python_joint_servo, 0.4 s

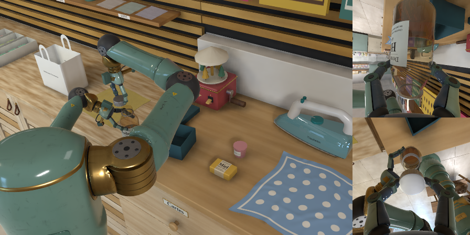R joints 96 35 -78 88 92 -104 -159, 437 -125 255, 0 0 -100, -85 -53 0, 31, tips 0 -20 95, 0 22 96. L joints 56 -12 -20 48 -109 92 12, 444 -134 159, -29 -83 -47, 94 -33 0, 51, tips 0 32 96, 0 -30 97. Torso joints 464. Camera -536 -250 877, 80 -3 -59, -10 -99 -8
right.servo_j([1.667, 0.616, -1.361, 1.542, 1.607, -1.815, -2.769])
right.gripper.move(0.031)
right.move_thumb(0.000, -0.020, 0.095)
right.move_index(0.000, 0.022, 0.096)
left.servo_j([0.982, -0.203, -0.351, 0.844, -1.894, 1.612, 0.215])
left.gripper.move(0.051)
left.move_thumb(0.000, 0.032, 0.096)
left.move_index(0.000, -0.030, 0.097)
torso.move(0.464)

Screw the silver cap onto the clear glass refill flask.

right.servo_j([1.648, 0.634, -1.367, 1.523, 1.587, -1.798, -2.810])
right.gripper.move(0.016)
right.move_thumb(0.000, 0.010, 0.079)
right.move_index(0.000, -0.020, 0.068)
left.servo_j([0.983, -0.202, -0.351, 0.845, -1.894, 1.613, 0.216])
left.gripper.move(0.036)
left.move_thumb(0.000, -0.002, 0.085)
left.move_index(0.000, 0.016, 0.072)
